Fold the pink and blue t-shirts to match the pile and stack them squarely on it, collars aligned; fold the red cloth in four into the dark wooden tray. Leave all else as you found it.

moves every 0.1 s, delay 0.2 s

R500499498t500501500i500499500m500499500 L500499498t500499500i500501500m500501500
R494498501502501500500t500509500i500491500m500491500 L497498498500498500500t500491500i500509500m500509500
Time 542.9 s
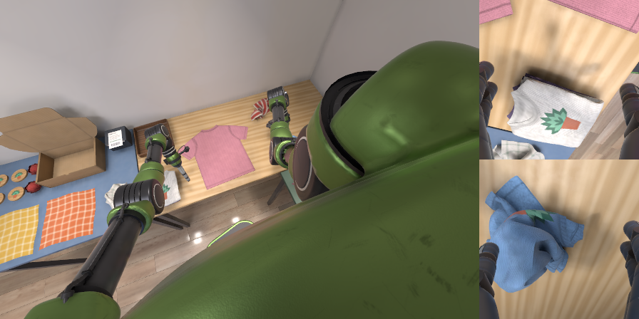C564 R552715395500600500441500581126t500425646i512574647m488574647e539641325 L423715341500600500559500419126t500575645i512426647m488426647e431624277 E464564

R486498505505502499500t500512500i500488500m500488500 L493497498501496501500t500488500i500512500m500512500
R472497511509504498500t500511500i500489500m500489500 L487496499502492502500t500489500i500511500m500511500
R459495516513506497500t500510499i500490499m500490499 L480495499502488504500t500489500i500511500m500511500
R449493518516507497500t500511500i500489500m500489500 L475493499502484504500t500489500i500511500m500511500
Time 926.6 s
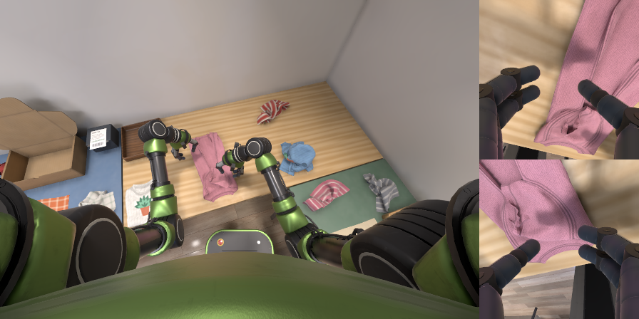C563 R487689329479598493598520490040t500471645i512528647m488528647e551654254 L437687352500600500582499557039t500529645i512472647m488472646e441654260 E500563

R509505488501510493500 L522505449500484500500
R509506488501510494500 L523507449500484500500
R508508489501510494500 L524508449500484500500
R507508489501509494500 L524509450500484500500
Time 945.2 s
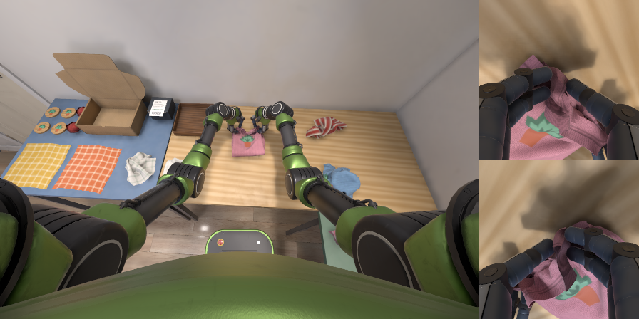C563 R523702402483598511570520431010t500487643i512514645m488515645e551639298 L496702402517598511569480569015t500516645i512484646m488484646e456636299 E500563

R506487511507501498500m500501501 L493487511507499502500
R509480507504501496500 L491480507504499504500
R514474498500501494500 L486474499500499506500t500505501i500496501m500496501
R518472491497501493500 L482472491497499507500i500496500m500496500
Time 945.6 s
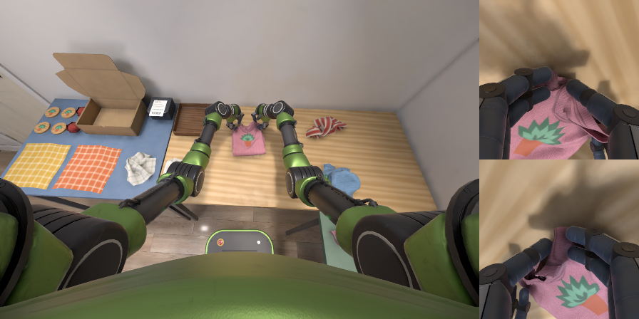C563 R524700407483597520570526433014t500485645i512516646m488516646e551638298 L495700407516597520569475567015t500516645i512484646m488484646e456636300 E500563

R515479490496501494500t500495500i500503500m500503500 L485479490497499506500
R509487493t500494500i500504500m500504500 L491488492i500498500
Ri500504500 L496495497
hold
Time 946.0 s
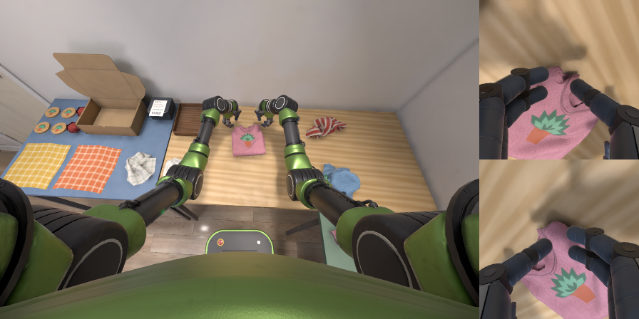C563 R529692406490598518571519432017t500483645i512517646m488517646e551639297 L490692405509598518570480568023t500521646i512481646m488480646e455638298 E500563

hold
hold
hold
hold
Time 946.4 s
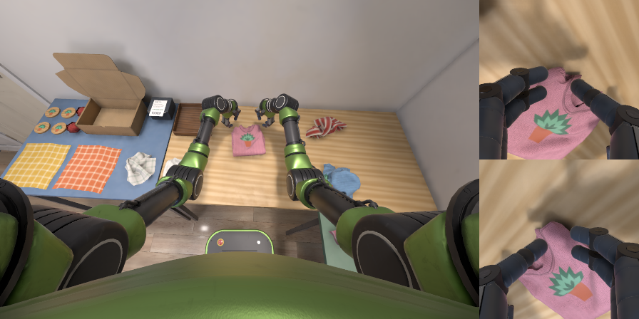C563 R529692405491598517571518432024t500479645i512520647m488520647e551639297 L489692405509598518570482569023t500521646i512480647m488480646e455638298 E500563

R499498498 L500498498
hold
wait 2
R500499498500497500500t500495500i500505500m500505500 L499499497499502500500t500504500i500496500m500496500
R500499496500494499500t500492500i500508500m500508500 L497499496499505500500t500508500i500492500m500492500
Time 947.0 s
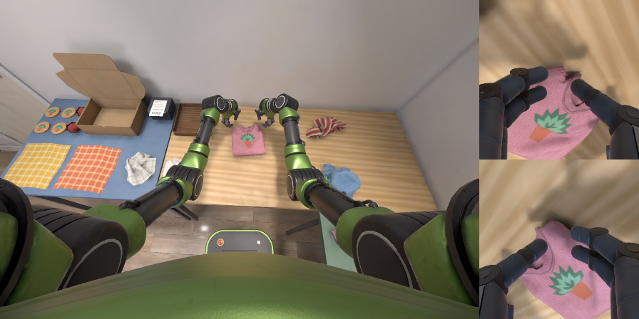C563 R529692405491598517571518432024t500479645i512520647m488520647e551639297 L489692405509598518570481569023t500521646i512480647m488480646e455638298 E500563

R501499495499489499500 L495499493498510501500
R502500493498485498500 L494500491498513502500
R503500493498482498500 L494500490497515502500
R502501492498481498500 L495501490497516502500i500499500
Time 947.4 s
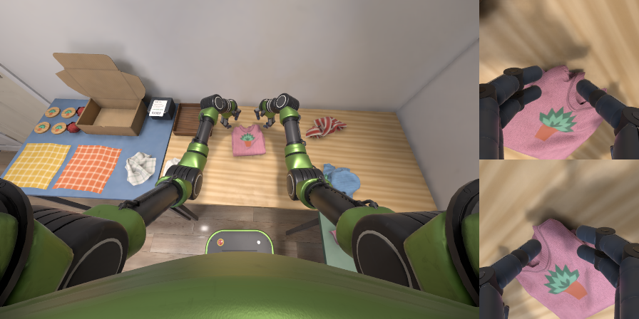C563 R529692404491598516576517437038t500472645i512527647m488527647e552639297 L488692404509598516575483564037t500528646i512474647m488473646e454638298 E500563

R502501491498481498500 L496500490497516502500
R501501491498481498500 L497501490497516502500
R502501491497481497500 L498501489497516501500
R502501492497481497500 L499502489497516501500
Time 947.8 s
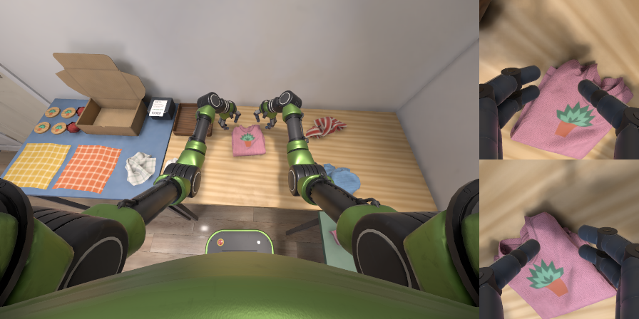C563 R530692402490599512587514454040t500471645i512528647m488528647e553637300 L487692400509599511585487551039t500529646i512472647m488472646e453637299 E500563

R501503492497481498500 L500502489497516501500
R500503492498481498500 L501503490497516502500
R499505491498481499500 L502505489497516502500
R499506491498481499500 L502506489498516502500
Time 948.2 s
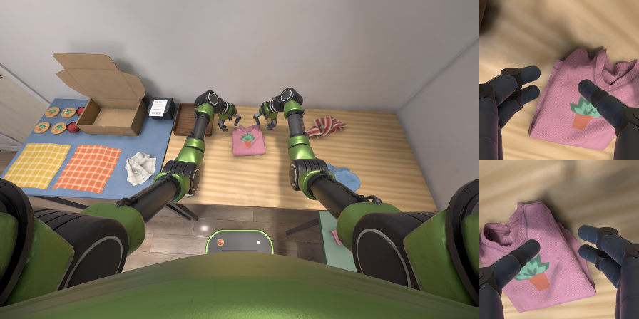C563 R530693399491599507596510473040t500471645i512528647m488528647e553635303 L487693397509599506593489535039t500529646i512472647m488472646e452636301 E500563

R498508491498481499500 L502508488498516501500
R497509491498482498500 L502508489498515501500
R496507492498484498500 L502508490498513501500
R496506493498487499500 L502506492498510501500
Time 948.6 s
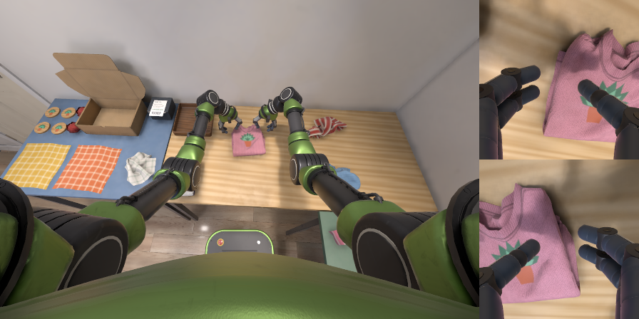C563 R530696397492600503599509493040t500471645i512528647m488528647e554632307 L487696394508600503598492518039t500529646i512472647m488472646e453634303 E500563

R498503495 L501504494
L500501496499503500500
R500500497500499500500
hold
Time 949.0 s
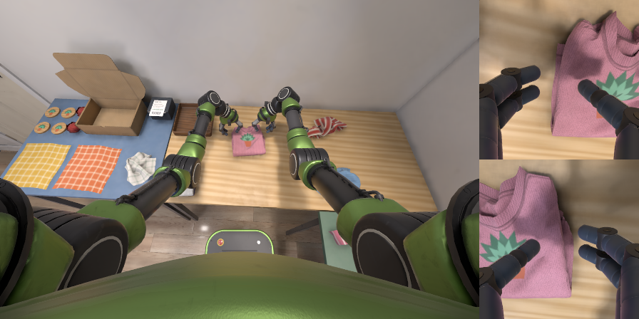C563 R529698395493600500600507507040t500471645i512528647m488528647e553629310 L488698392507600500599493508039t500529646i512472647m488472646e453632305 E500563

hold
hold
R500502499 L500502500
R500505500 L500505500
R500509500 L501510501
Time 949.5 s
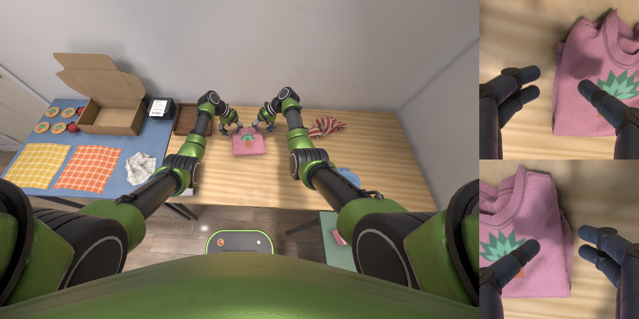C563 R529698395493600500599507507040t500471645i512528647m488528647e553629310 L488698392507600499599493507039t500529646i512472647m488472646e453632305 E500563

R500512500 L501513501
R501514501500500499500 L501515503501500500500
R501515501 L501515503
R501513501 L500514502
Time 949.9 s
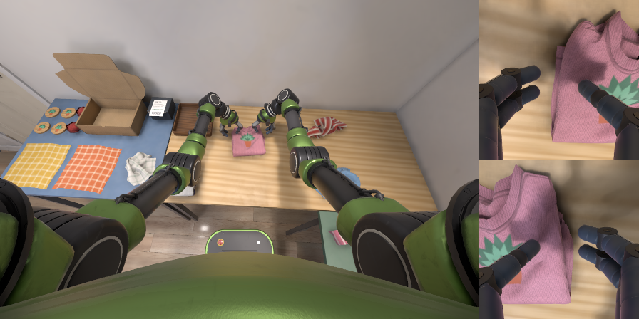C563 R529701395493600500599507507040t500471645i512528647m488528647e553628311 L488701392507600499599493507039t500529646i512472647m488472646e453631306 E500563

R500510499 L500510501
R500505499 L500506500
hold
hold
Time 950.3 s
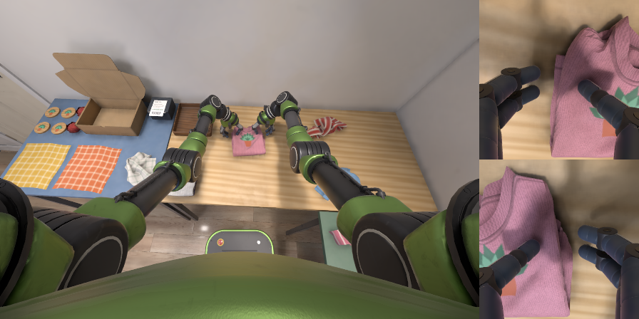C563 R530706396493600500600507507040t500471645i512528647m488528647e553625314 L488706393507600500599493507039t500529646i512472647m488472646e454629309 E500563

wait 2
R500500498t500500501 L499501498
R500501498 L500502498t500501500
L500503498
L500504499
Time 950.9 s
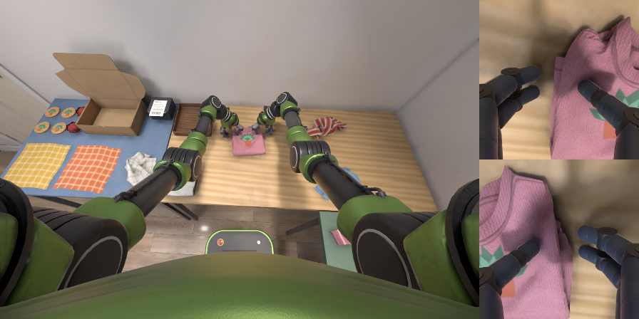C563 R530706396493600500600507507040t500471645i512528647m488528647e553624314 L488706394507600500599493507039t500529646i512472647m488472646e454628309 E500563

R499500499 L500504499
R499501499 L500504499
hold
R500501498t500500499
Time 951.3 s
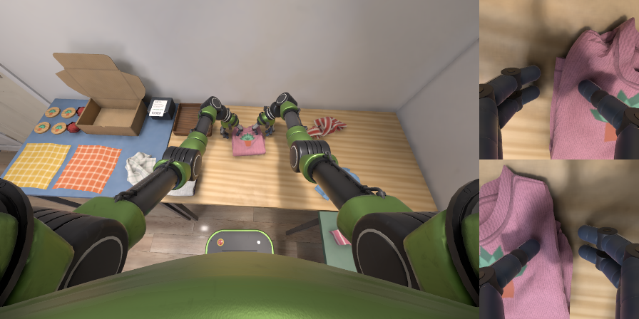C563 R530707396493600500600507507040t500471646i512528647m488528647e553624315 L488708394507600500599493507039t500529645i512472647m488472646e454628310 E500563

hold
R500501499
R500501499
R500501499
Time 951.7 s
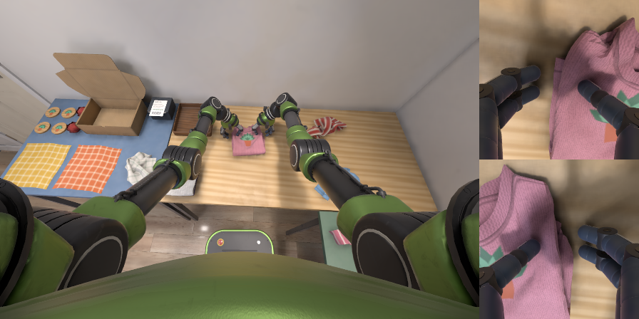C563 R530707396493600500600507507040t500471645i512528647m488528647e553623316 L489708394508600500599492507039t500529645i512472647m488472646e454627311 E500563

hold
Rt500499501
Lt500502501
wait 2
R499501498t500505500i500495500m500495500 Lt500496500i500505500m500504500
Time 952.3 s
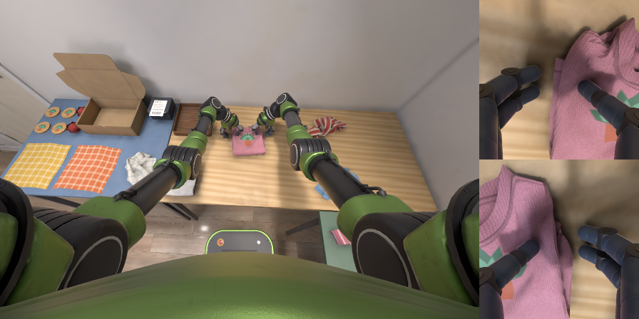C563 R530707396493600500600507507040t500471645i512528647m488528647e553623316 L488708394508600500599492507039t500529645i512472647m488472646e454627311 E500563

R498501498 L501503498
R497501498t500505500i500495500m500495500 L502502498t500496500i500505500m500504500
R497501498t500505500i500495500m500495500 L502502498t500496500i500505500m500504500
R497501498t500505500i500495500m500495500 L502502499t500496500i500505500m500504500
R497501498t500505500i500495500m500495500 L502502499t500496500i500505500m500504500
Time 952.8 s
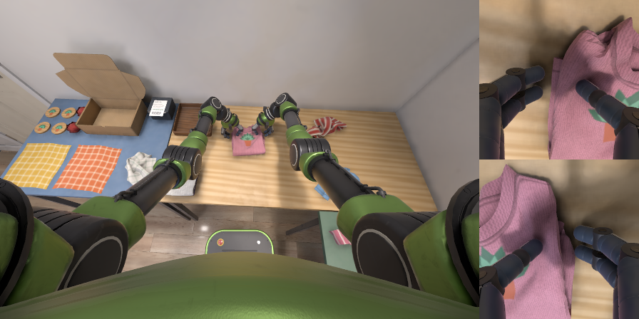C563 R529707396493600500599507507032t500474646i512523647m488523647e553623316 L489708394508600500599492507032t500526645i512477647m488476646e454627311 E500563

R497501498t500505500i500495500m500495500 L502502499t500496500i500505500m500504500
R497501498t500505500i500495500m500495500 L502502498t500496500i500505500m500504500
R497501498t500505500i500495500m500495500 L502502498t500496501i500505500m500504501
R497502498t500505500i500495500m500495500 L502502498i500505500m500504501
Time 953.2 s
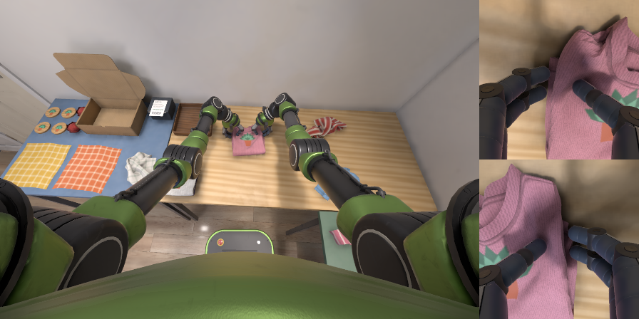C563 R528707396493600500599507507022t500479646i512517647m488518647e552623316 L490708394508600500599492507023t500522645i512483647m488480646e455627311 E500563

R497502498t500505500i500495500m500495500 L502502498t500496501i500505500m500505500
R497502498t500506500i500495500m500495500 L502503498t500495500i500505500m500506500
R497502498i500495500m500495500 L503503498t500495500i500506500m500506500
R497502498t500501500i500494500m500494500 L503503499t500499500i500506500m500506500
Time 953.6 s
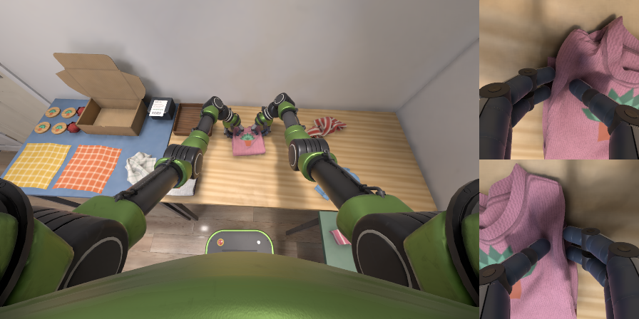C563 R527707396493600500599507507012t500483646i512512647m488512647e552623316 L491707394508600500599492507015t500519646i512488647m488485647e455627312 E500563

Rt500499500i500494500m500494500 Li500506500m500506500
Ri500494500m500494500 Li500506499m500507499
Ri500493499m500493499 L500503498i500506499m500507499
Rt500501500i500496499m500495499 Lm500507499
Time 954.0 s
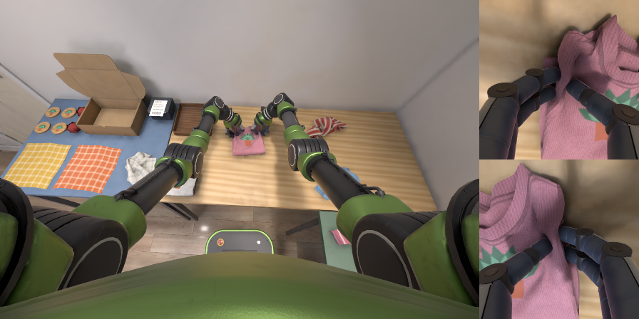C563 R526707396493600500600507507006t500485645i512507647m488507647e551623316 L492708395508600500599492507006t500516645i512494647m488491647e456626312 E500563

Rt500512495i500490495m500490495 Li500504500m500506500
R499503498t500523489i500483490m500482490 Lt500495499i500505498m500505498
Rt500530483i500477486m500476486 Lt500483493i500513493m500513493
Rt500529484 Lt500473486i500521487m500521487
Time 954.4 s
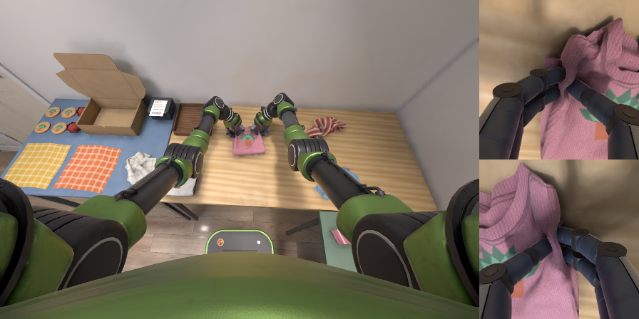C563 R526707396493600500600507507001t500486645i512503647m488504647e551623316 L492708395507600500599493507003t500517645i512497647m488495648e456626312 E500563

Rm500478487 Lt500471484i500523486m500522487
Lt500473485
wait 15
R501499498 L500500498
R501496497 L500497497
R500492497 L500492497
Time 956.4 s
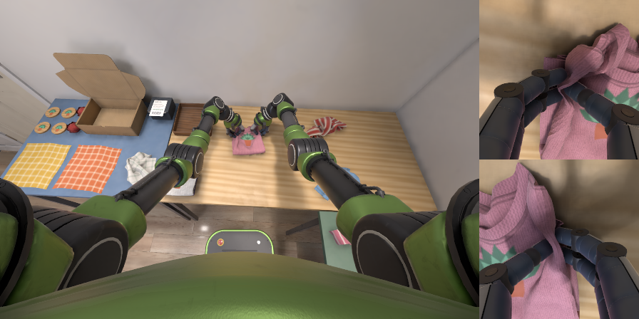C563 R526708396493600500600507507000t500487644i512503646m488503646e551623316 L492708395507600500599493507000t500513643i512500646m488499645e456626312 E500563

R500488497 L500487497
R499485497 L500484496
R500484496t500527485 L500483496
R500485497 L500485496
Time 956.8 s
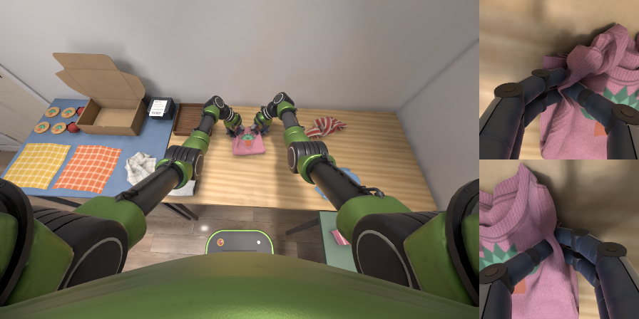C563 R526706395493600500600507507000t500487644i512503646m488503646e551625313 L492706394507600500599493507000t500513643i512500646m488499645e456628310 E500563

R500488497 L500488497
hold
hold
hold
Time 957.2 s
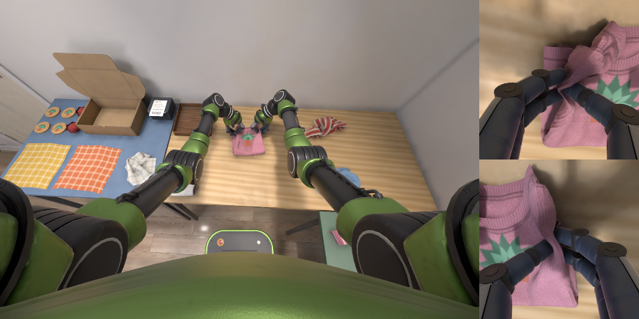C563 R526701395494600500600506507000t500487644i512503646m488503646e551628311 L492701393507600500599493507000t500513643i512500646m488499645e455630308 E500563

R500498499 L500498499500501500500
hold
hold
hold
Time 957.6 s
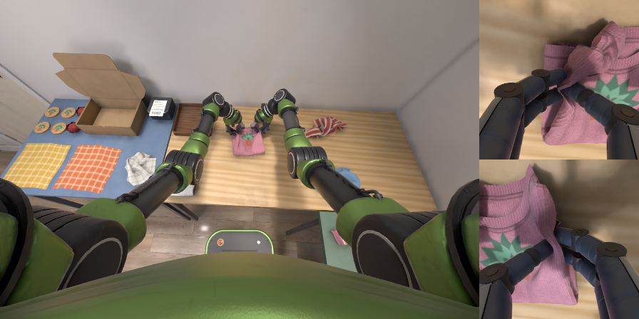C563 R526701395494600500600506507000t500487644i512503646m488503646e551628311 L492701393507600500600493507000t500513643i512500646m488499645e455630307 E500563

R500503499 L499502500500499498500
R499506500 L498505500500499496500
R499509500 L498507501500499495500
R499510500500500501500 L498508501500500494500
R500511499 L498508501500500494500
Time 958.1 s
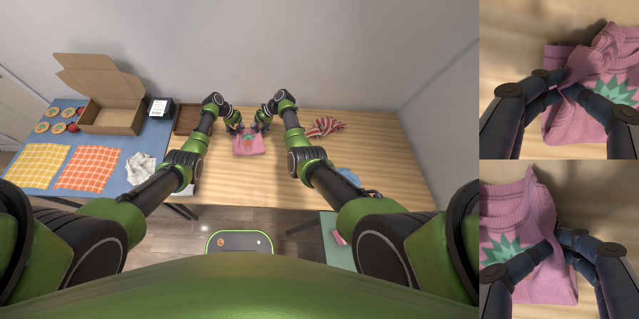C563 R526701395493600500600506507000t500487644i512503646m488503646e551627311 L492701393508600500599492507000t500513643i512500646m488499645e455629308 E500563

R500510500 L498508500500500494500
R500506499
R500503499
hold
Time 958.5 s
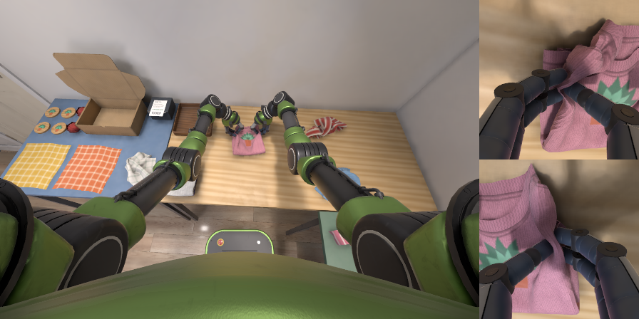C563 R526705395493600500599507507000t500487644i512503646m488503646e551625314 L492704394515599500599485507000t500513643i512500646m488499645e454628310 E500563

L500499499
hold
hold
hold
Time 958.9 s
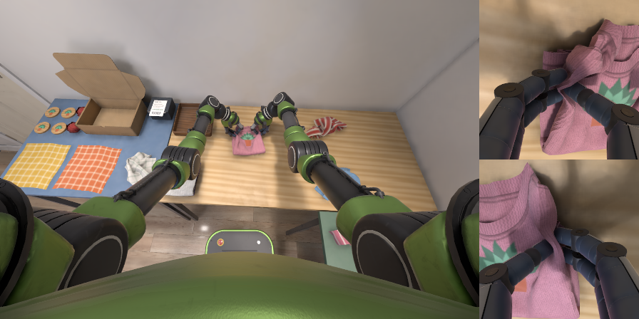C563 R526706396493600500599507507000t500487644i512503646m488503646e551624314 L492705394517599500598483507000t500513643i512500646m488499645e453628310 E500563

hold
L499499498500500499500t500478488i500517489m500516490
L498499498t500492496i500500497m500499497
L497499498t500510501i500480501m500480501
L496499498t500516502i500478501m500474502
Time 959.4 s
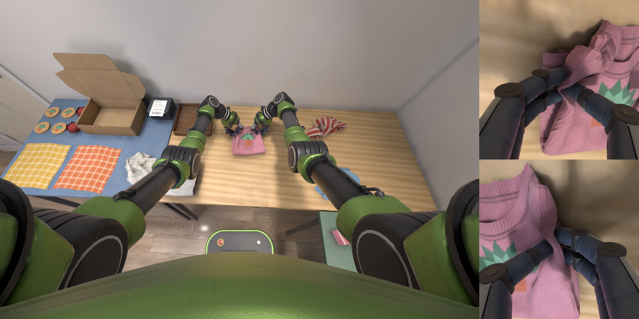C563 R526706396493600500599507507000t500487644i512503646m488503646e551624314 L492705394517599500598483507000t500513643i512500646m488499645e453627310 E500563

L496499498t500520503i500473501m500474502
L496499498t500511502i500484501m500486501
L496499499i500492500m500495500
L496499499i500499500
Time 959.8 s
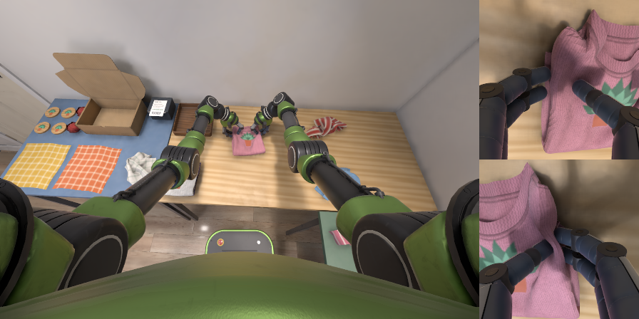C563 R526706396493600500599507507000t500487644i512503646m488503646e551624314 L491705394518598500598483507030t500526645i512479646m488476647e453628310 E500563

L496499499t500499500m500501500
L496499499
L496499498
L496499498
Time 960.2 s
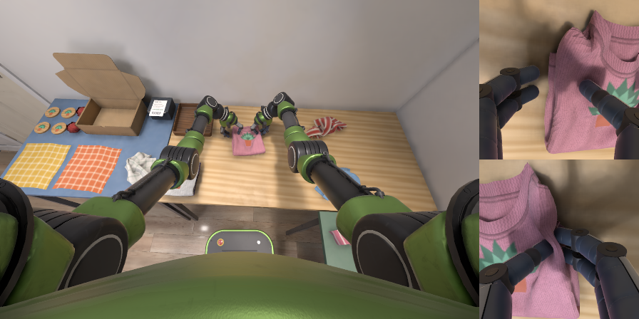C563 R526706396493600500599507507000t500487644i512503646m488503646e551624314 L490705394518598500598483507041t500530646i512472647m488471647e452628310 E500563

hold
L497498499
hold
hold
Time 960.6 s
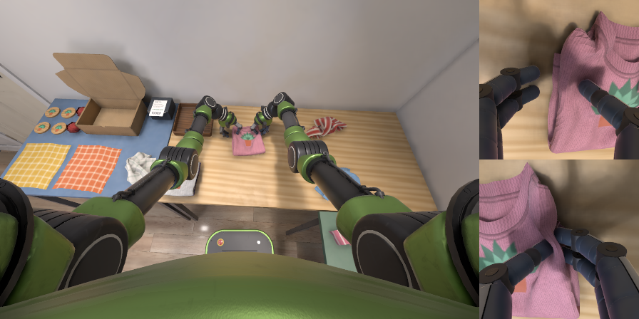C563 R526706396493600500599507507000t500487644i512503646m488503646e551624314 L488705394518598500598483507040t500529646i512472647m488472647e452628310 E500563

L499499498
hold
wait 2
L501500499
L502502499
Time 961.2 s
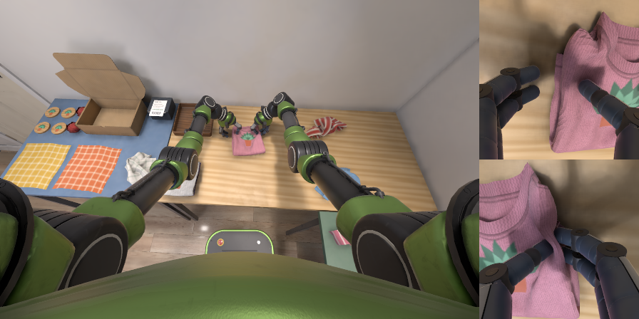C563 R526706396493600500599507507000t500487644i512503646m488503646e551624314 L488705394517598500598483507040t500529646i512472647m488472647e451628310 E500563

L502503499501499500500
L502504498
hold
hold
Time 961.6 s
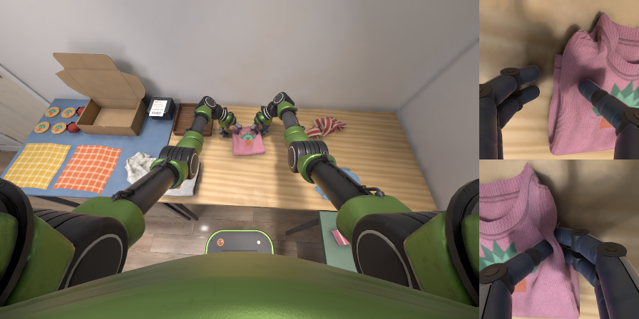C563 R526706396493600500599507507000t500487644i512503646m488503646e551624314 L488706394517598500598483508040t500529646i512472647m488472647e452628310 E500563

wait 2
L500500499
L500502499
L501503499
L501504498
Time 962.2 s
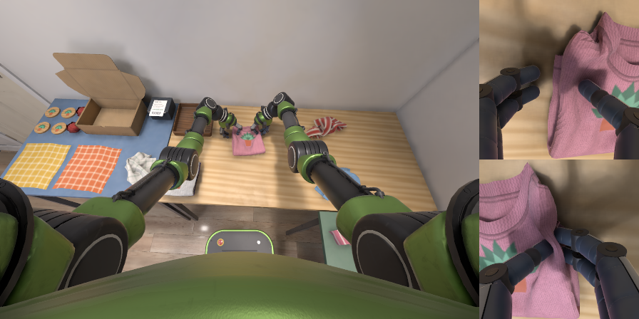C563 R526706396493600500599507507000t500487644i512503646m488503646e551624314 L489707394517598501598483508040t500529646i512472647m488472647e452628310 E500563

L501504498
L501505498
L501504498
hold
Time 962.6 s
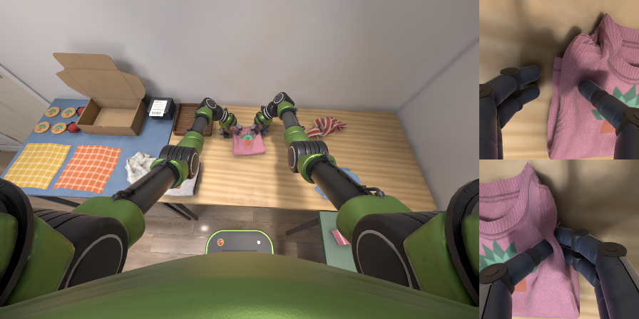C563 R526706396493600500599507507000t500487644i512503646m488503646e551624315 L489708394517598501598483508040t500529646i512472646m488472647e452627311 E500563

L500503498
Li500499501
Lm500499501
hold
hold
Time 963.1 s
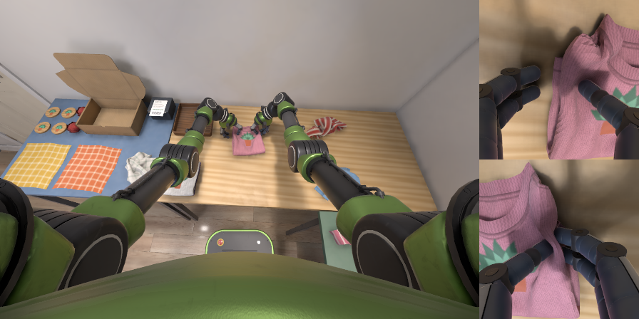C563 R526706396493600500599507507000t500487644i512503646m488503646e551624315 L489708395517599501598483508039t500529646i512473646m488473646e452626312 E500563

Lt500500499
hold
Lm500498501
Li500498501
hold
L500503497t500497501i500503501m500503501
L501503497500501497500i500504501m500504501
L502503497500501495500t500496500i500505500m500505500
L503503497500500493500t500495500i500505500m500506500
L504503497500500493500t500495500i500505500m500505500
L503502497500500493500t500495500i500504500m500505500
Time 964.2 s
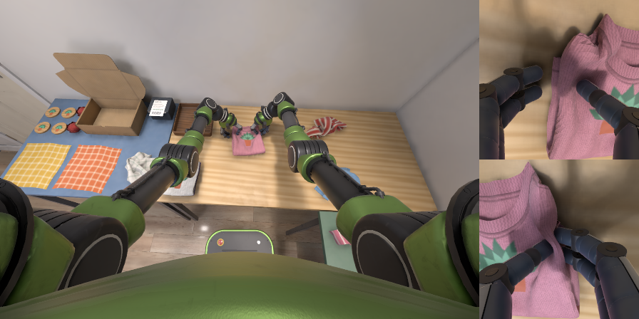C563 R526706396493600500599507507000t500487644i512503646m488503646e551624315 L489708395518598501598482508034t500527646i512475647m488475647e452626312 E500563

L503502497499500493500t500495500i500504500m500504500
L503502497499500493500t500495500i500503501m500504501
L503502497499500493500t500495500i500503501m500504501
L503502497500500493500t500495500i500503501m500504501
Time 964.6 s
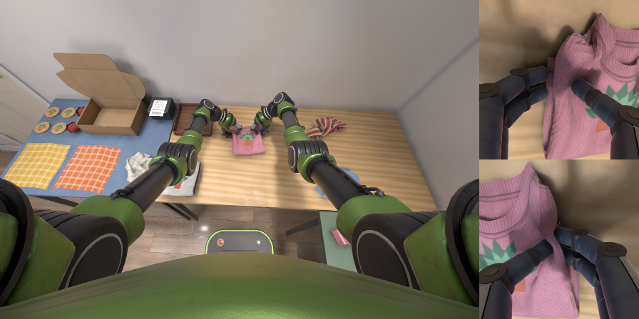C563 R526706396493600500599507507000t500487644i512503646m488503646e551624315 L490708395525597501596475508022t500521645i512481646m488482646e451625313 E500563

L503503496500500493500t500495500i500503501m500504500
L504503496500500493500t500495500i500503501m500505500
L503502496500500494500t500494500i500503501m500504500
L503501495500500495500t500494500i500503501m500504501
